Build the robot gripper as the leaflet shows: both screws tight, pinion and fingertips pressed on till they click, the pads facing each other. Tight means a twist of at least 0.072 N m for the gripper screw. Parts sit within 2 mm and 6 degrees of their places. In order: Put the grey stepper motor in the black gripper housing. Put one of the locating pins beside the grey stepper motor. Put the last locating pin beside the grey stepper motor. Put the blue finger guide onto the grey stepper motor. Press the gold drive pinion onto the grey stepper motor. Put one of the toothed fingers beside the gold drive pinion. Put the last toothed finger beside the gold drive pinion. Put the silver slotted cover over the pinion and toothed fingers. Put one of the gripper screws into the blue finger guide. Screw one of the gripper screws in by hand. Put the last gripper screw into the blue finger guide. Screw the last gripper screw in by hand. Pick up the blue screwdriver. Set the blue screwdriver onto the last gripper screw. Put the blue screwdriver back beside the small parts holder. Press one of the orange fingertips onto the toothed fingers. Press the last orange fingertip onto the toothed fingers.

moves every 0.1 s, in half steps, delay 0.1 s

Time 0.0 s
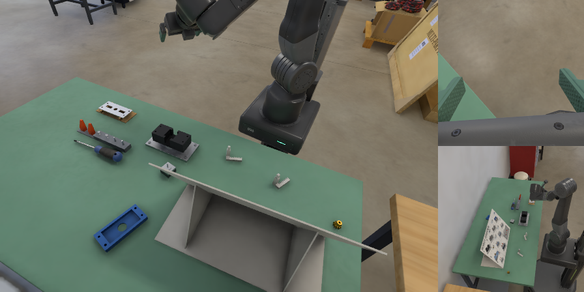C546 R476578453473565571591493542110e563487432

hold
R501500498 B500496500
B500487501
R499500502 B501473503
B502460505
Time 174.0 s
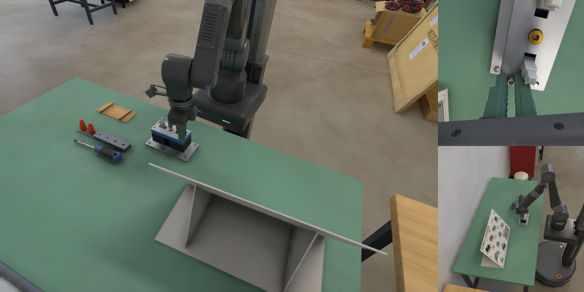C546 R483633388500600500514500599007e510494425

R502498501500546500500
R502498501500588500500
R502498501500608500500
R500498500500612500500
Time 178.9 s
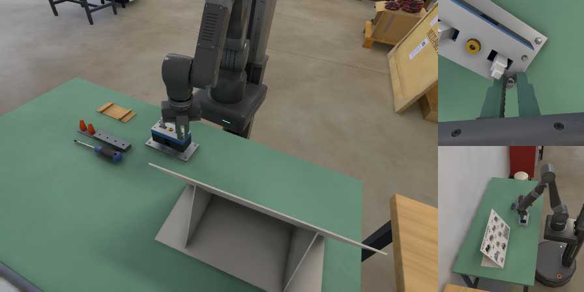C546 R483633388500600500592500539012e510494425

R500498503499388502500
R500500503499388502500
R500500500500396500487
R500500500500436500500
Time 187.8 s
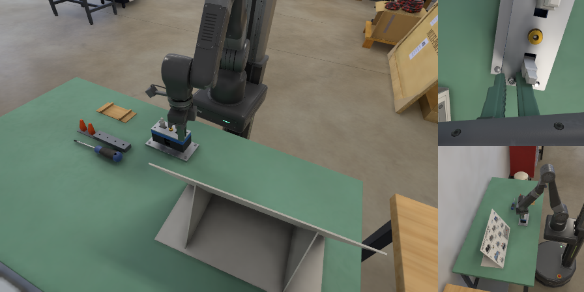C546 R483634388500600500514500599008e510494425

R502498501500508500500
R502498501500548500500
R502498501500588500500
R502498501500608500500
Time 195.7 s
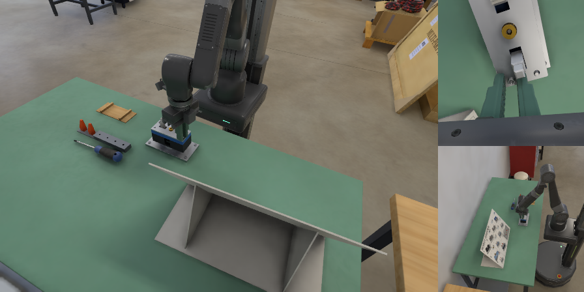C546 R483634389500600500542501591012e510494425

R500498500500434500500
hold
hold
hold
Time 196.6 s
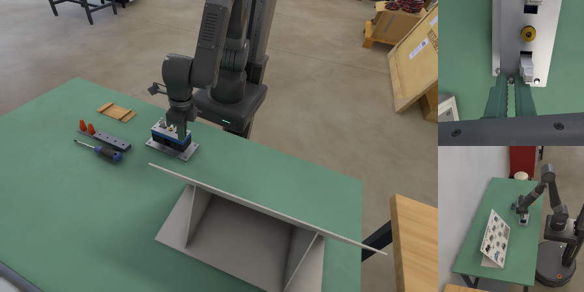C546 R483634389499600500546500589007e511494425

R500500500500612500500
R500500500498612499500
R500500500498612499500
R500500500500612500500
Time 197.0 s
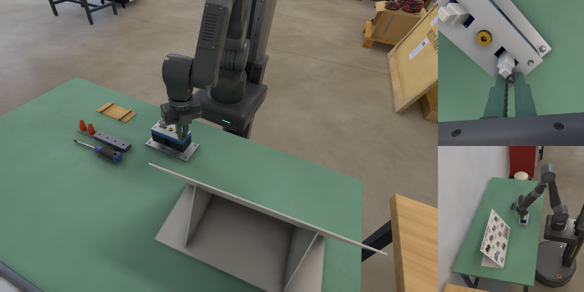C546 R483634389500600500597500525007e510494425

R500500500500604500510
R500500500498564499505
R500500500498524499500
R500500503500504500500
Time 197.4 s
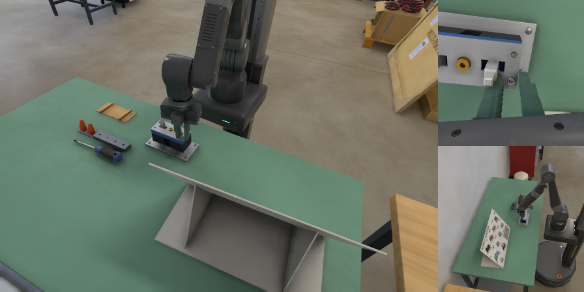C546 R483634388500600500597500475014e510494425

hold
hold
R500498500500492500500
R500498500500454500500
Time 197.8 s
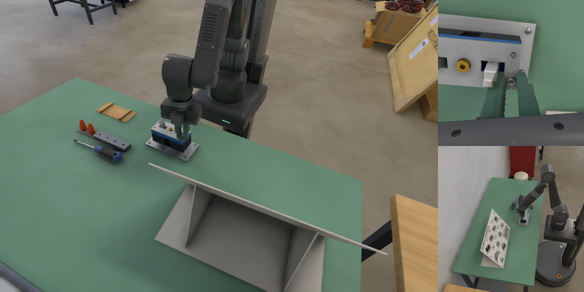C546 R483634388500600500597500478012e510494425

R502500501500412500500
R500500503500392500500
R499500502500388500500
R500498500500388500500
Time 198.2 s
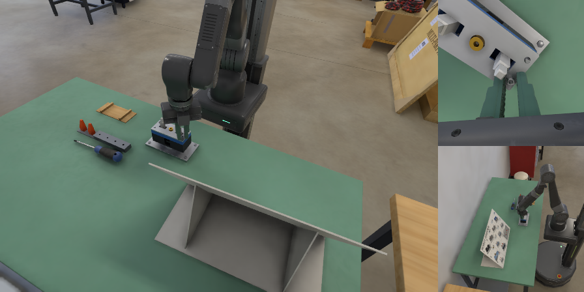C546 R483634389500600500587500549012e510494425

R502498501500388500500
R500500503499388502500
R499500502499396502487
R500498500500434500500
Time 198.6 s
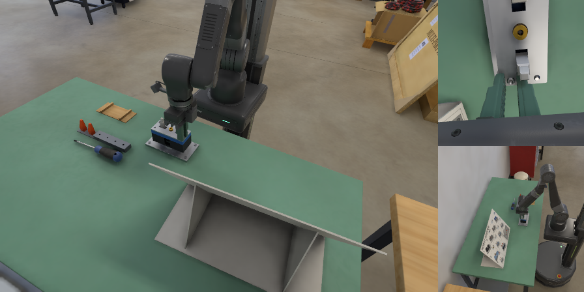C546 R483634389500600500524501597012e510494425

R500498500500476500500
hold
hold
hold
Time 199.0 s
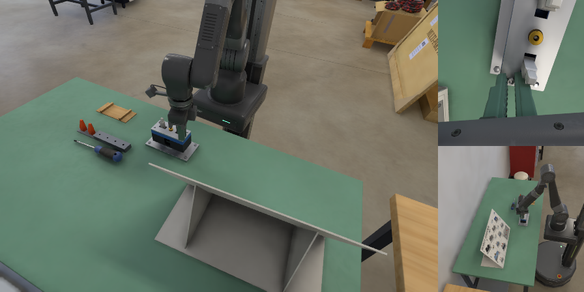C546 R483634388500600500514500599007e510494425

R502500501500508500500
R502500501500546500500
R502500501500588500500
R502500501500608500500
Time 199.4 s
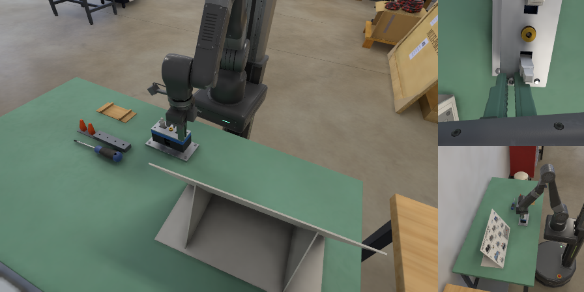C546 R483634389500600500546500589007e510494425

R502500501500612500500
R502500501498612499500
R500500500498612499500
R500500500500612500500
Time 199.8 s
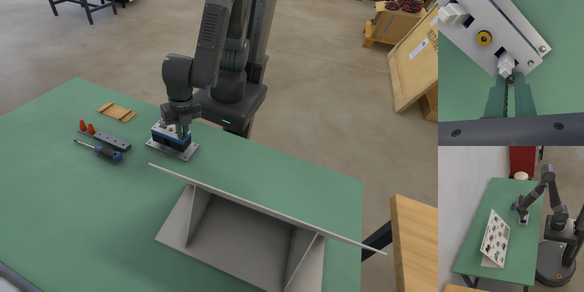C546 R483634389500600500597500525007e510494425

R500500500500604500510
R500500500500564500505
R500500500500524500500
hold
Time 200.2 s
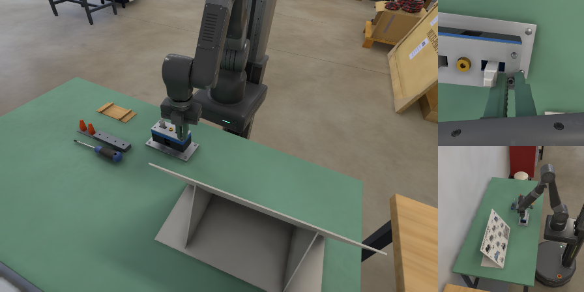C546 R483634389500600500597500475007e511494425

hold
hold
hold
hold
R500498503500454500500
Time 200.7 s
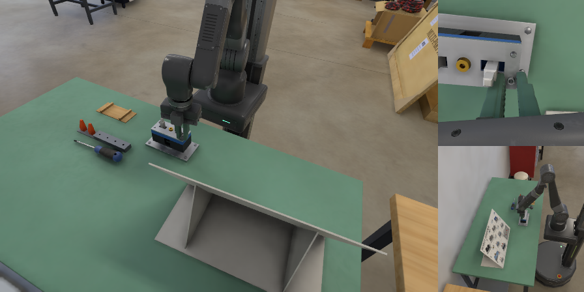C546 R483634388500600500597500476012e510494425

R500498503500406500500
R502500501500388500500
R500500500500388500500
R500500500500388500500
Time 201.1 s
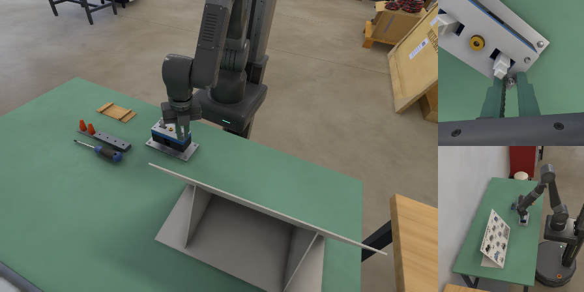C546 R483634388500600500587500549012e510494425

R499500502500388500500
R500500503500388500500
R500498503500396500487
R500498500500436500500
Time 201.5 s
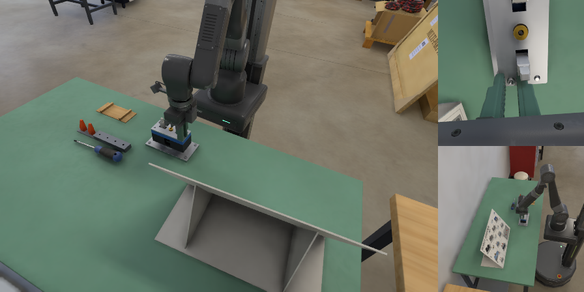C546 R483634389500600500524500597012e510494425

R500500500500478500500
hold
hold
hold
R502500501500508500500
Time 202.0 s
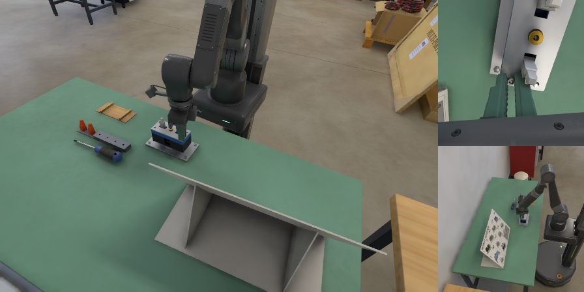C546 R483634388500600500514500599007e510494425

R502500501500546500500
R502500501500588500500
R502500501500608500500
R502498501500610500500
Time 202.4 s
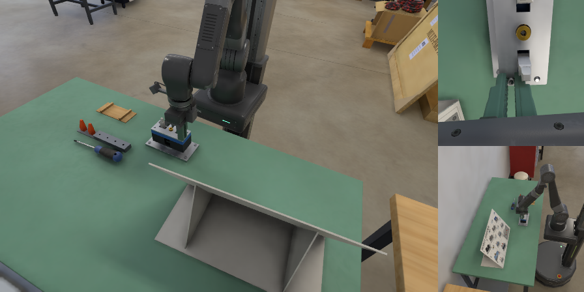C546 R483634389500600500555500583007e510494425

R500498500500610500500
R500498500498612499500
R500498500497612500500
R500498500500604500510
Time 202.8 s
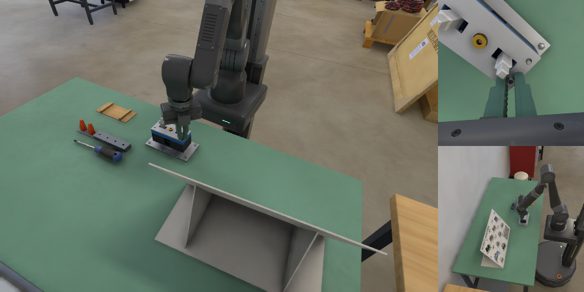C546 R483634389500600500599500515007e510494425

R500498500500566500505
hold
hold
R500500503500500500500
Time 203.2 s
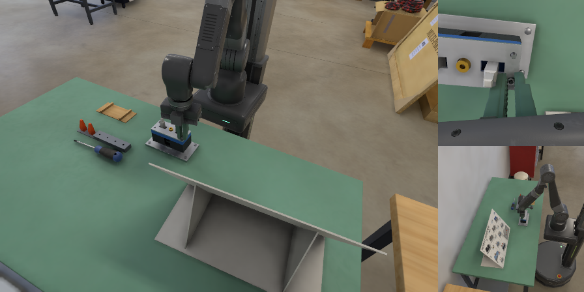C546 R483634388500600500597500476017e510494425

R500500503
R502500501500492500500
R500498500500454500500
R499498502500412500500
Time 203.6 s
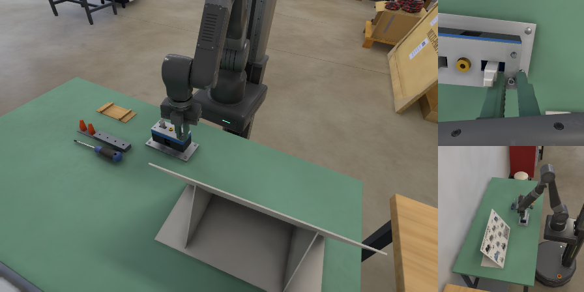C546 R483634388500600500598500482012e510494425

R500500503500392500500
R502500501500388500500
R500500500500388500500
R499500502499388502500
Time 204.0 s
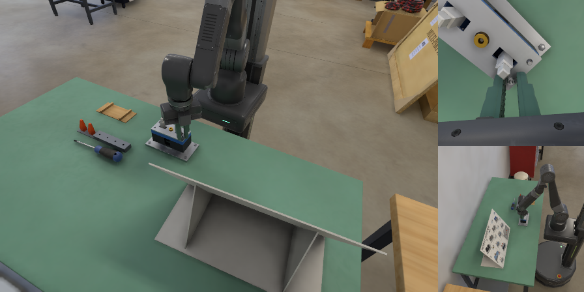C546 R483634388500600500582500558012e510494425

R500498503499388502500
R502498501500396500487
R500500500500434500500
hold
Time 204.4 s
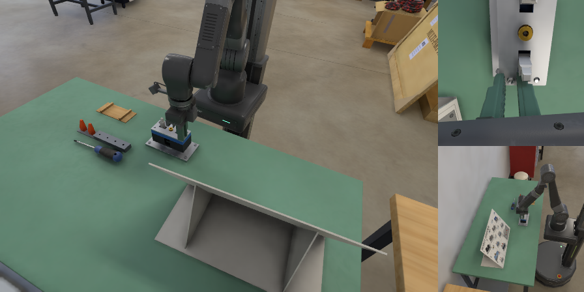C546 R483634388500600500518500598012e510494425

hold
R500498503500500500500
hold
R502498501500508500500
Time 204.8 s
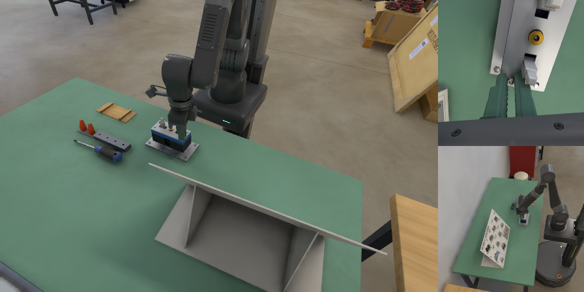C546 R483634388500600500514500599007e510494425

R502498501500548500500
R502498501500588500500
R502498501500608500500
R502498501500610500500
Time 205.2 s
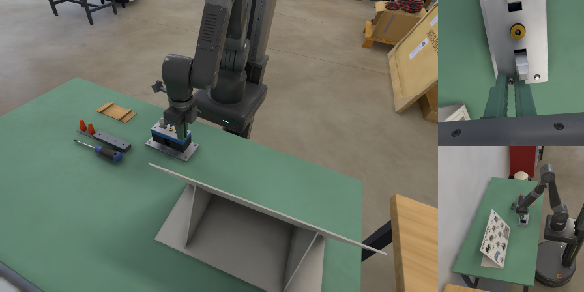C546 R483634389500600500564500577007e510494425

R502498501498612499500
R500498500498612499500
R500498500500612500500
R500498500500604500510
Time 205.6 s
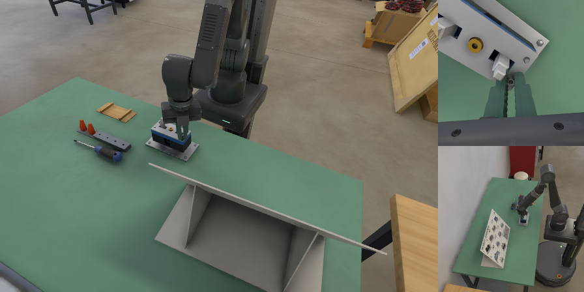C546 R483634389500600500600500505007e510494425

R500498500500566500505
hold
hold
hold
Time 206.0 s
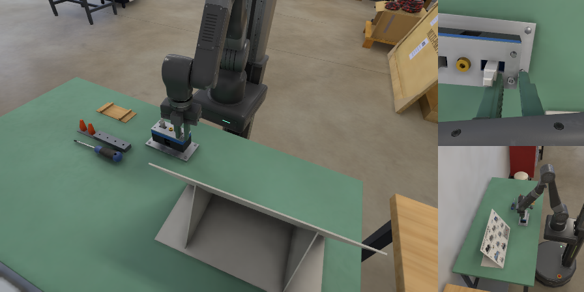C546 R483634388500600500597500476017e510494425

hold
hold
hold
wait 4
R500500503500454500500
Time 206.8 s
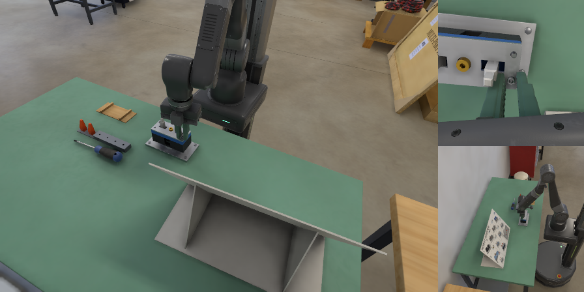C546 R483634388500600500597500476012e510494425

R500500503500408500500
R502498501500390500500
R500498500500388500500
R500500500500388500500
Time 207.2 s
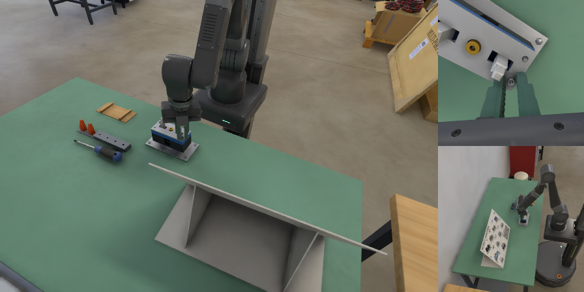C546 R483634389500600500592500539012e510494425

R499500502500388500500
R500500503500388500500
R502498501500396500487
R500498500500434500500
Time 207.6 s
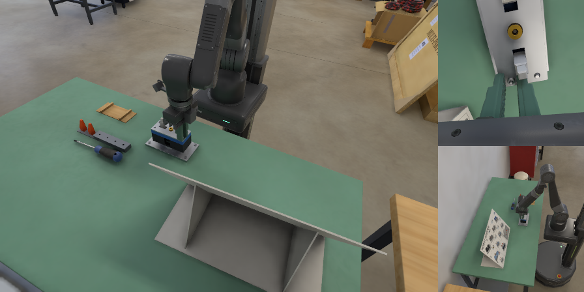C546 R483634389500600500533500595012e510494425

hold
hold
hold
R502500501
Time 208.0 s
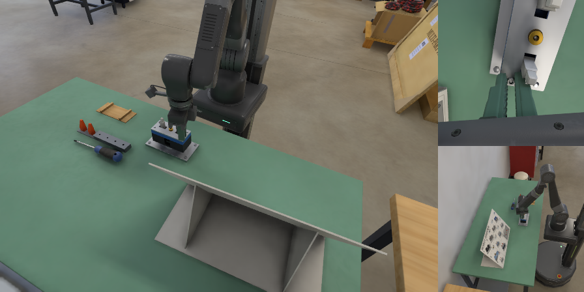C546 R483634389500600500514500599008e510494425

R502500501499508502500
R502500501499546502500
R502500501498588499500
R502500501498608499500
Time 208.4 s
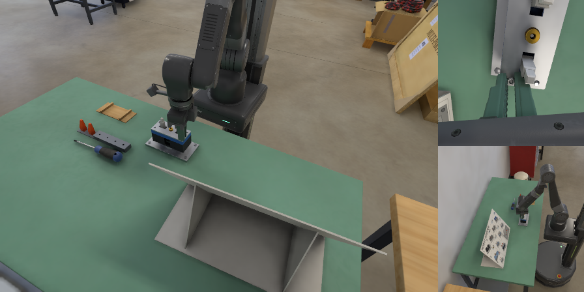C546 R483634389499600500537500593007e510494425

R502500501498612499500
R502500501500612500500
R500500500500612500500
R500500500498612499500
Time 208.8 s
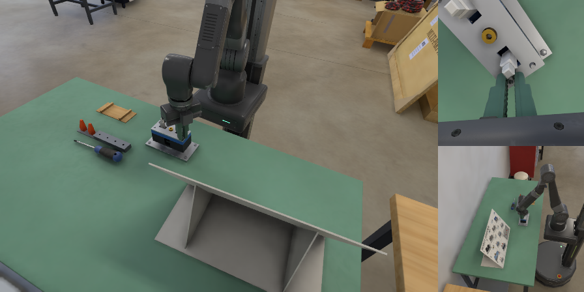C546 R483634389499600500594501535007e511494425

R500500500498604499510
R500500500500564500505
R500500500500524500500
hold
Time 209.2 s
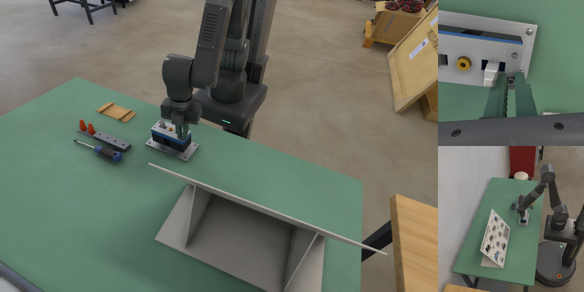C546 R483634388499600500597501476017e511494425

hold
hold
R500498503500492500500
R500498503500452500500
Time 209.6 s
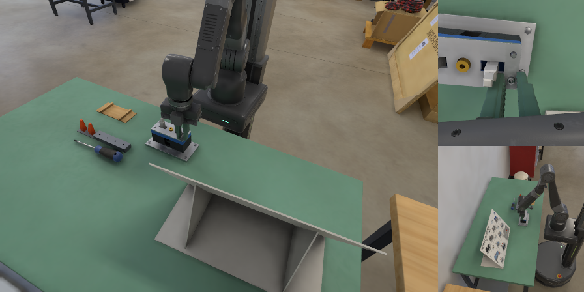C546 R483634388500600500597500476012e510494425

R502500501500410500500
R500500500500392500500
R500500500500390500500
R499498502500388500500
